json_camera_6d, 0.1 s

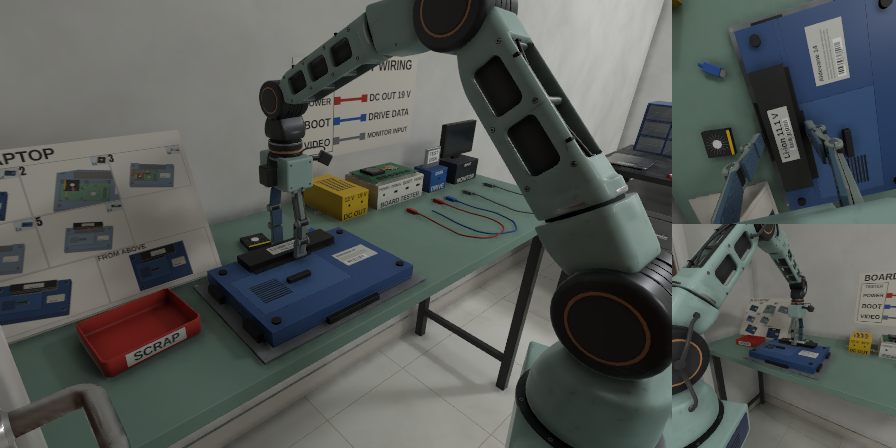R -99 34 842, -3 91 42, 65 33 -68, 70. Base. Camera 440, 3 -91 -42
{"arm": {"position": [-0.099, 0.034, 0.842], "rotation": [0.760, -0.254, 0.598, 0.650, 0.332, -0.684], "gripper": 0.070}, "base": [0.000, 0.000, 0.000]}

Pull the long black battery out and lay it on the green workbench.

{"arm": {"position": [-0.099, 0.033, 0.842], "rotation": [0.760, -0.254, 0.598, 0.650, 0.333, -0.683], "gripper": 0.030}, "base": [0.000, 0.000, 0.000]}
